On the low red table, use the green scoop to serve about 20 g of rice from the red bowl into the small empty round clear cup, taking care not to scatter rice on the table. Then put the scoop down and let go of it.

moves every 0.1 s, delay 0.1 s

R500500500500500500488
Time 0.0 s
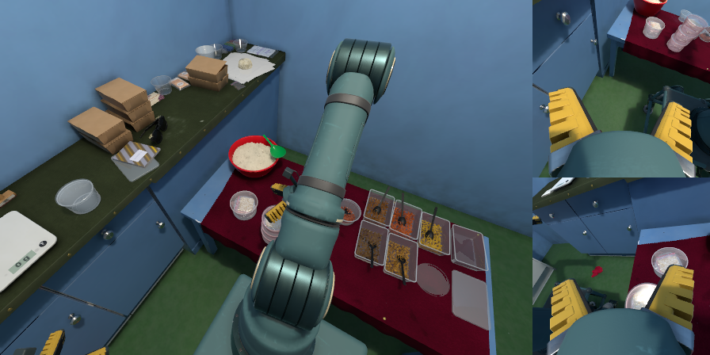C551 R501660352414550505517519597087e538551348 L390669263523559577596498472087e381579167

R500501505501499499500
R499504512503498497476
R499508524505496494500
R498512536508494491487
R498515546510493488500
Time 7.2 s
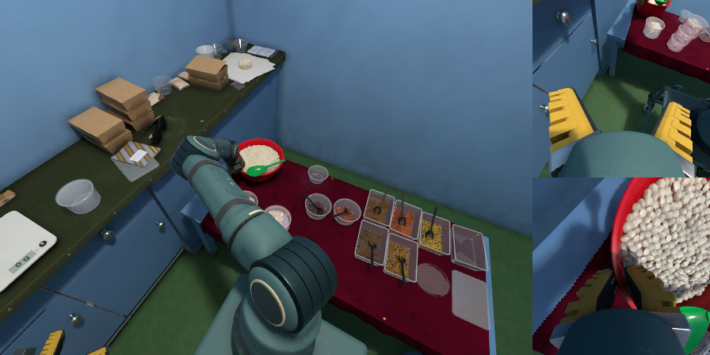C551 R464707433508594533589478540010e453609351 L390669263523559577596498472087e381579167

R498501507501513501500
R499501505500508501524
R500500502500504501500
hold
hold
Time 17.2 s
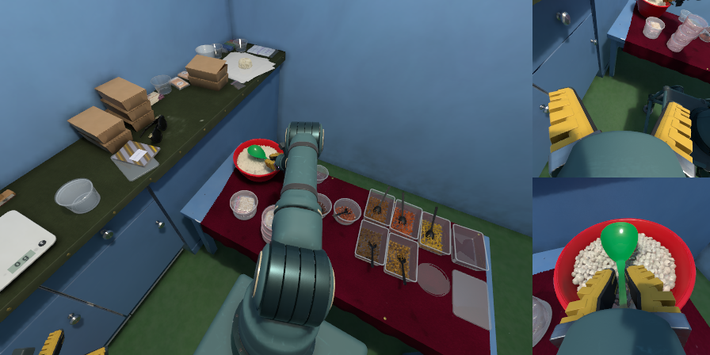C551 R504701438430541559563495578010e523607368 L390668263523559577596498472087e381578167

R501504499503500510500
R501503500502500507500
hold
hold
R501497498498500497500
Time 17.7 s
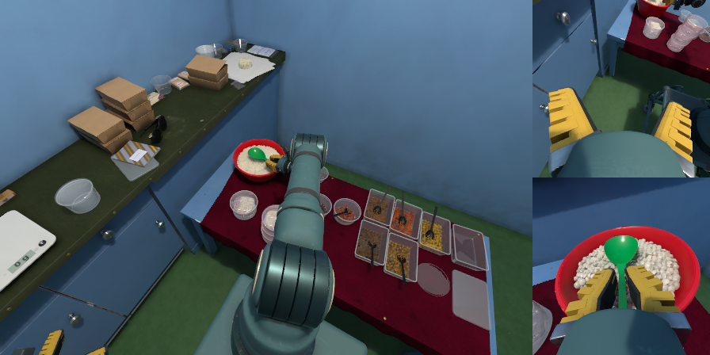C551 R504702438426530560563500578010e527615366 L390669263523559577596498472087e381578168

R503491497495499493500
R505481497491499486500
R506475495486499481500
R507470493483498477500
R508469493482498475500
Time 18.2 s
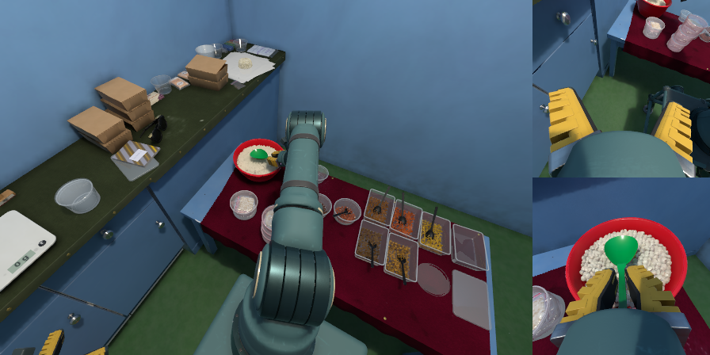C551 R507693435435555552562499579009e523598368 L390668263523559577596498472087e381578167

R505473496481499474500e460454496
R501478500480499474500e451471496
R496484504480499474500e447489496
R494488507481500474500e444507496
R492490508481500474500e449521497
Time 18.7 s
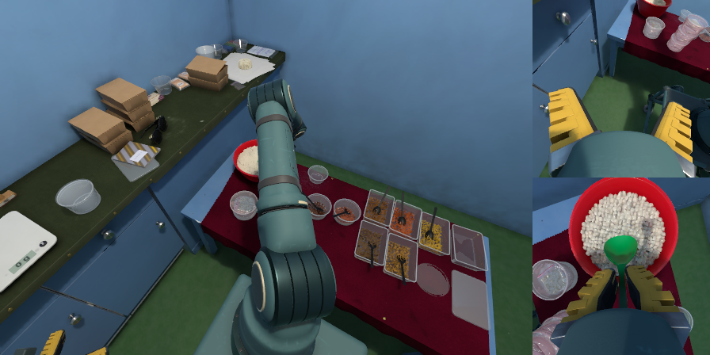C551 R508682434469592523559500581010e501579366 L390669263523559577596498472087e381579167

R490491508482500475500e460530498
R491496507485500479500
R492501506489500485500
R494507505
R496512503501500501500
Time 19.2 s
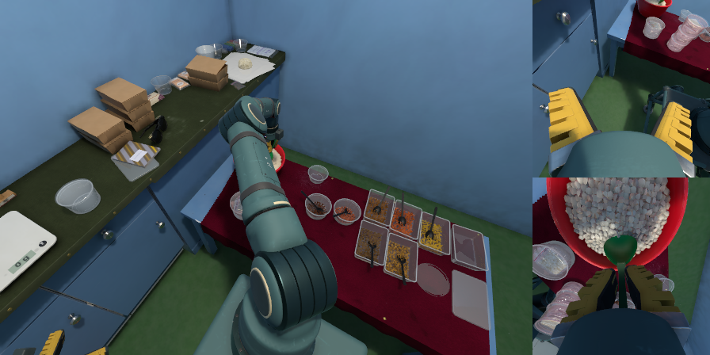C551 R503679438505600496559500581010e484593366 L390669263523559577596498472087e381578167

R497514502506500507500
R499514501508500510500
R501514499510500513500
R502513499511500514500
R502513498512500514500
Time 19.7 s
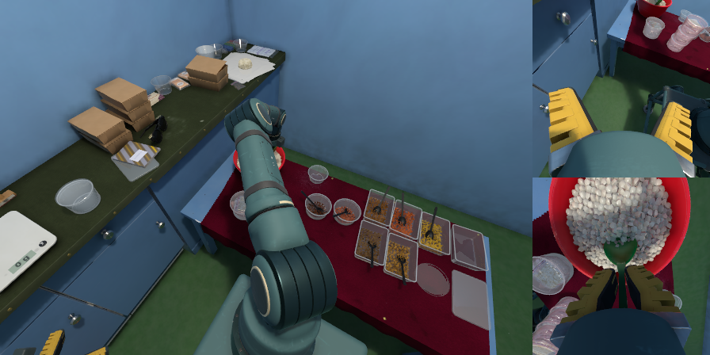C551 R503687439488599509559500580010e487593367 L390669263523559577596498472087e381578168

R502513498512500514500
R502513498512500515500
R503512498511500515500e532499503
R503510498511500515500e531504503
R502509498512500515500
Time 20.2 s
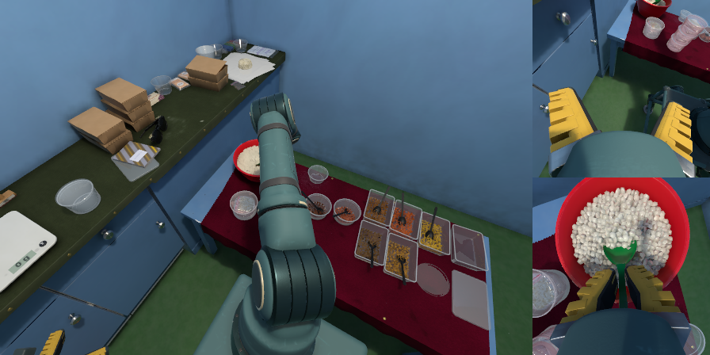C551 R504693437463588530560498580010e502588368 L390669263523559577596498472087e381579168

R503505498512500515500
R504501497511500515500
R504495497511499514500
R503491498510499512500
R503487498508500510500
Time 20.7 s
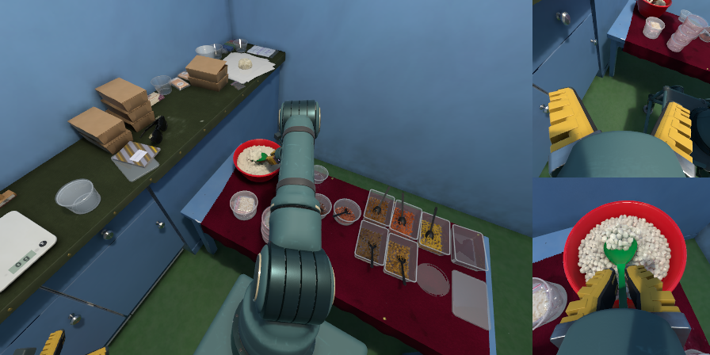C551 R506694436442567547560497580010e519591368 L390669263523559577596498472087e381579167

R503484498507500508500
R502486499505500506500
R502491499502500504500
R500496499
hold
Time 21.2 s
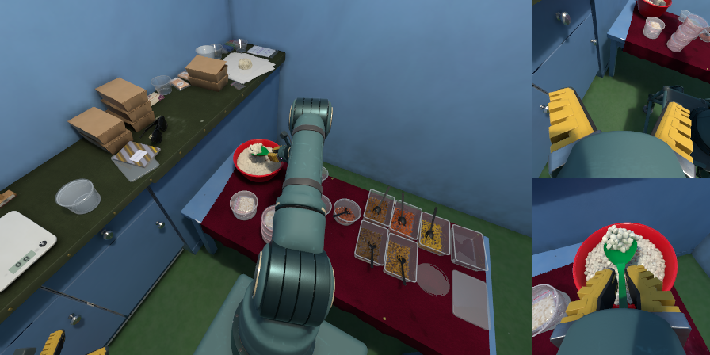C551 R507687435435555552561497579010e525589367 L390669263523559577596498472087e381579167

hold
hold
hold
hold
hold
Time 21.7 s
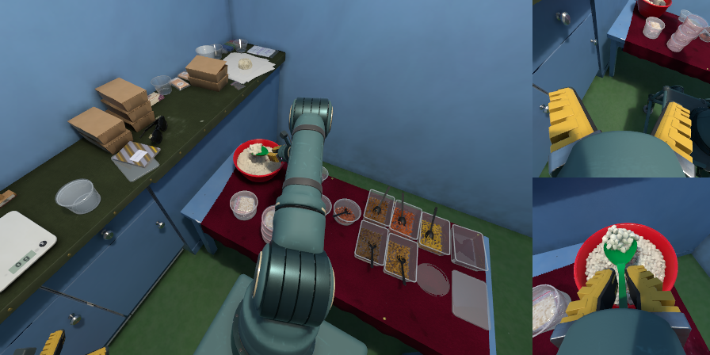C551 R507687435435555552561497579010e525589367 L390669263523559577596498472087e381579167

R498498502498500497500
R495496504495500493500
R491493507490500487500
R488492509485500483500
R487491512484500481500
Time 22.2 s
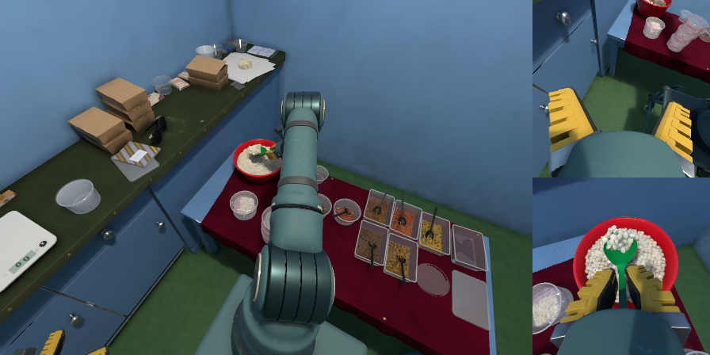C551 R504685437443569545560498580010e519585367 L390669263523559577596498472087e381579167

R488493511486501481500
R489498510488501484500
R492502507491500488500
R498504502495500493500
R504503497
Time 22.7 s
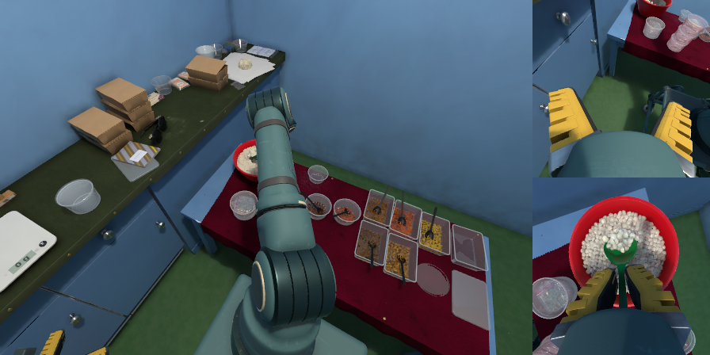C551 R499684442466590527560499580010e500584367 L390669263523559577596498472087e381579167

R508502493502500502500
R511501492504500504500
R512502491505500507500
R512504490507500510500
R513507489511500515500e537502500
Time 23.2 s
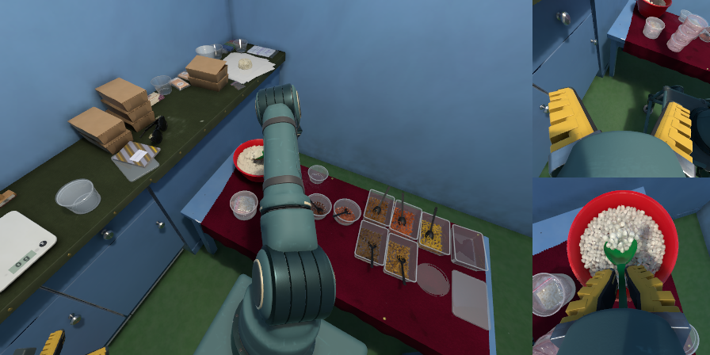C551 R504685438460586532561498580010e505582367 L390669263523559577596498472087e381579167

R513508489514499518500
R509505493515500519500
R504501497515500519500
R500497501512500515500
R498495503508500510500
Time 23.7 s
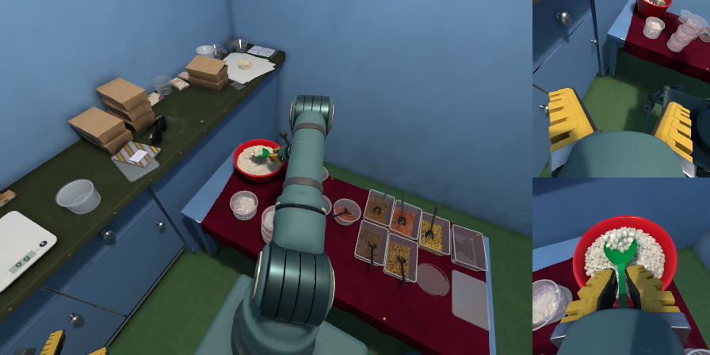C551 R508688434437558551561497579010e525587366 L390669263523559577596498472087e381579167

R498496502504500505500
hold
hold
hold
hold
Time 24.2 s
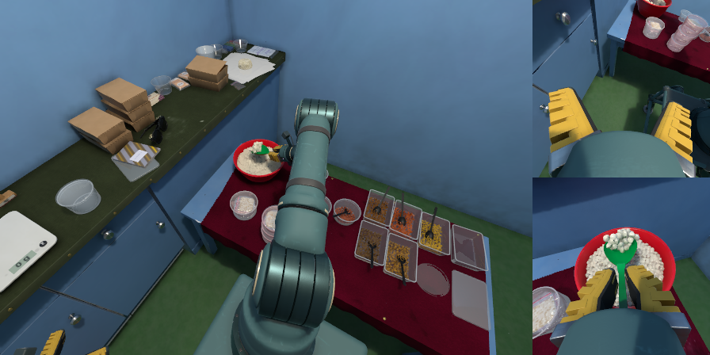C551 R508686435433551554562497579010e528589366 L390669263523559577596498472087e381579167

hold
hold
hold
hold
hold
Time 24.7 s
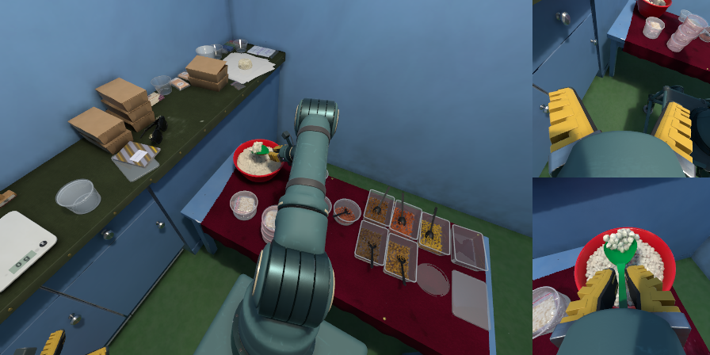C551 R508686435433551554562497579010e528589366 L390669263523559577596498472087e381579167

hold
hold
hold
hold
hold
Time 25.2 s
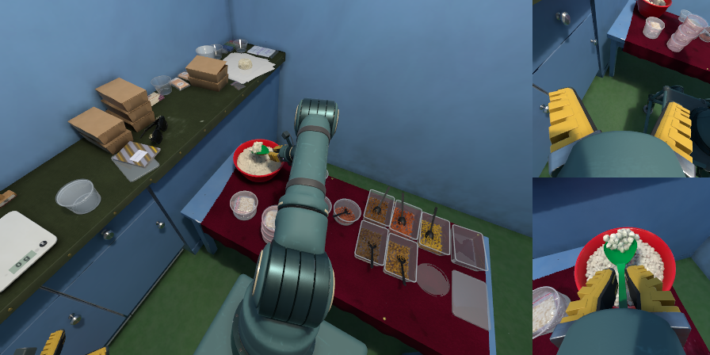C551 R508686435433551554562497579010e528589366 L390669263523559577596498472087e381579167

hold
hold
hold
hold
hold
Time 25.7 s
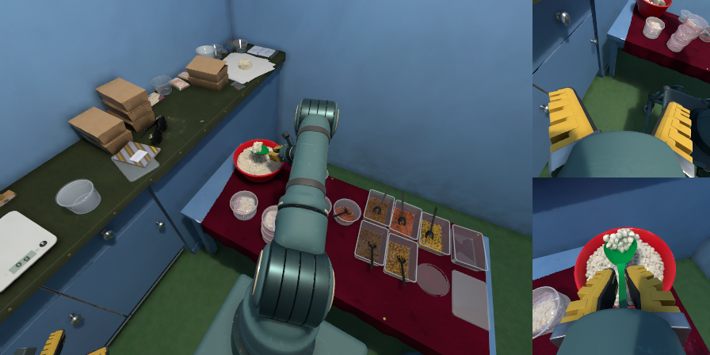C551 R508686435433551554562497579010e528589366 L390669263523559577596498472087e381579167

hold
hold
hold
hold
hold
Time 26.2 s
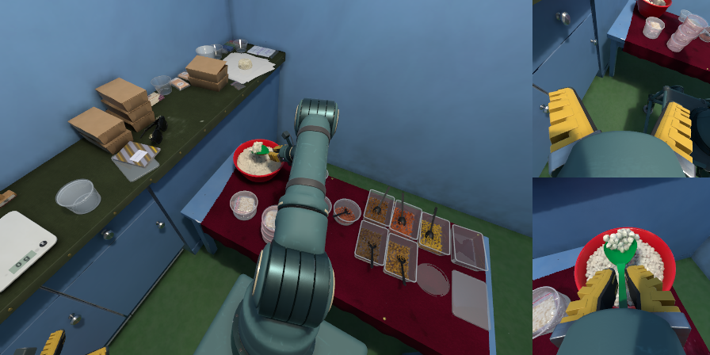C551 R508686435433551554562497579010e528589366 L390669263523559577596498472087e381579167

hold
hold
hold
hold
R500500500
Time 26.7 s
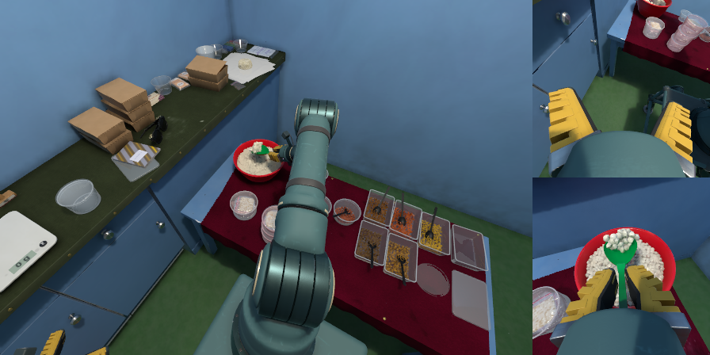C551 R508686435433551554562497579010e528589366 L390669263523559577596498472087e381579167

R504500499
R510499497
R518498495500501501500
R524498494500502501500
R531498493500502500500
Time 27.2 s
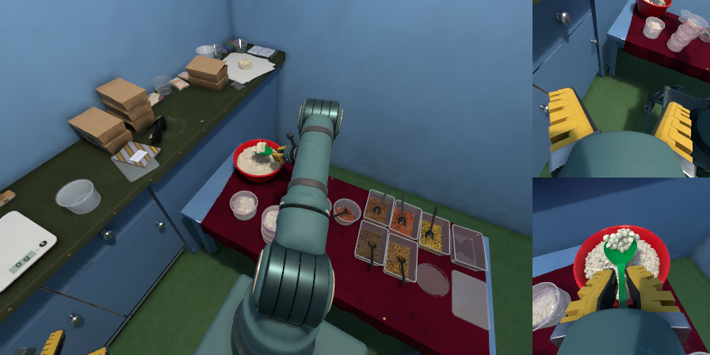C551 R513686433434551555562497578010e530589365 L390669263523559577596498472087e381579167

R533497492500502500500
R536497491500502500500
R535498491500502500500
R535499490500502500500
R533500487499502500500
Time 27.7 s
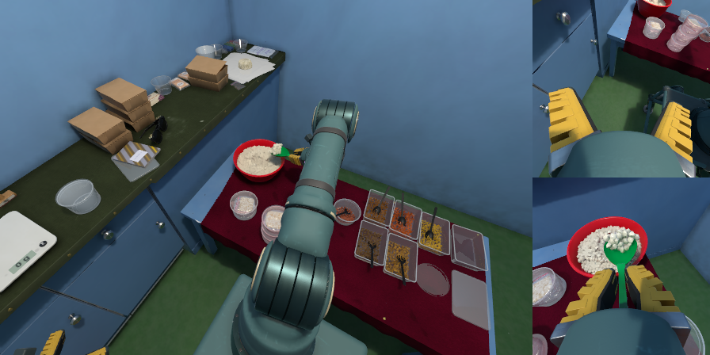C551 R532685428436551557566497575010e539588363 L390669263523559577596498472087e381579167

R529503484499502500500
R528506480500502499500
R527508478500502499500
R526508476500502500500
R525509476
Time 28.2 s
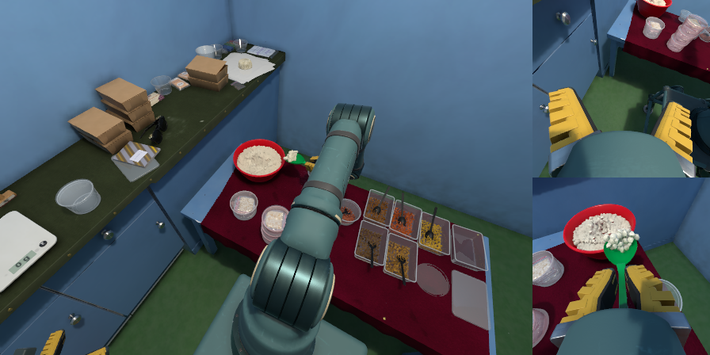C551 R548687418439552560568497573010e547589359 L390669263523559577596498472087e381579167

R526510476499502500500e512508495
R526509476
R525508476500501500500
R523508478500502500500
R519507482
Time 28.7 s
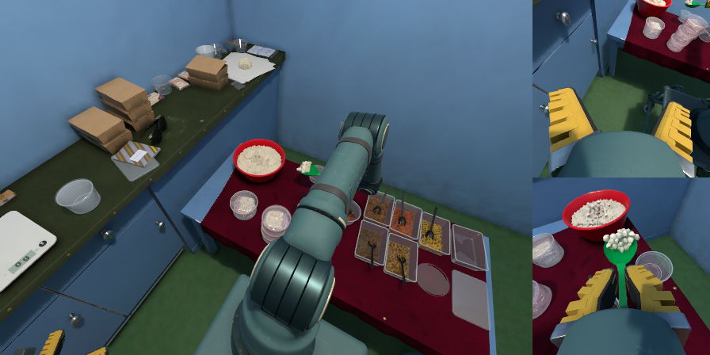C551 R562692405441553561571497571010e555592355 L390669263523559577596498472087e381578168

R514505486
R510503491
R505502496500501499500
hold
R499500500500500500500
